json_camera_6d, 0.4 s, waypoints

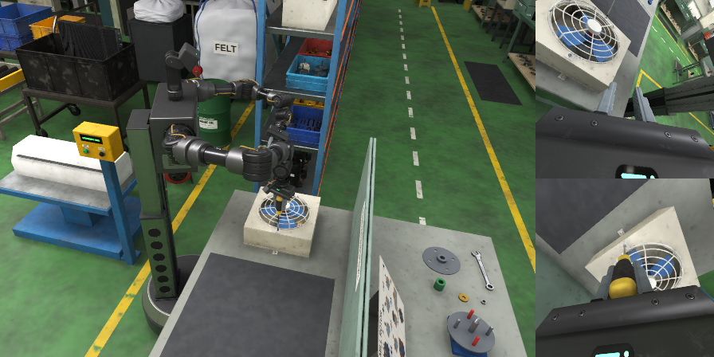R 52 120 1697, -4 80 60, -82 -36 44, 29. L 20 -147 2012, -32 89 -32, -88 -40 -24, 30. Base. Camera 1363, 4 -80 -60
{"right": {"position": [0.052, 0.120, 1.697], "rotation": [-0.567, 0.476, -0.672, -0.823, -0.364, 0.436], "gripper": 0.029}, "left": {"position": [0.020, -0.147, 2.012], "rotation": [0.345, -0.202, -0.917, -0.883, -0.402, -0.243], "gripper": 0.030}, "base": [0.000, 0.000, 0.000]}

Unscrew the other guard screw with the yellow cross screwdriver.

{"right": {"position": [0.052, 0.123, 1.700], "rotation": [0.353, 0.571, -0.741, -0.935, 0.182, -0.305], "gripper": 0.000}, "left": {"position": [0.021, -0.147, 2.013], "rotation": [0.346, -0.201, -0.917, -0.882, -0.402, -0.245], "gripper": 0.030}, "base": [0.000, 0.000, 0.000]}
